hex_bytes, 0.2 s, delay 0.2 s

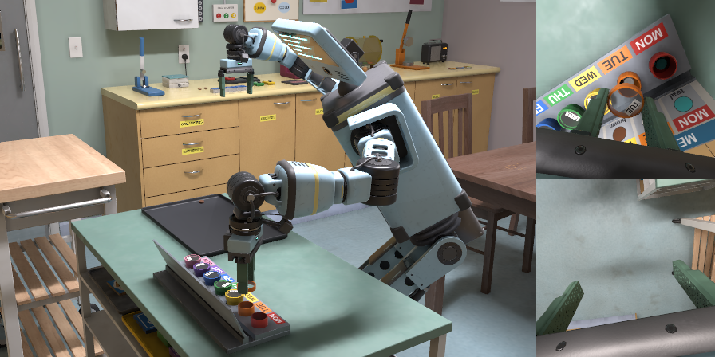R -116 367 2275, -1 100 0, -80 -1 -60, 110. L -48 610 1215, 0 100 0, -23 0 -97, 41. Base. Camera 702, 0 29 96, 100 0 0

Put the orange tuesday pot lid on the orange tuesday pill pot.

800800800800800800000800800800800800800AE7800800800
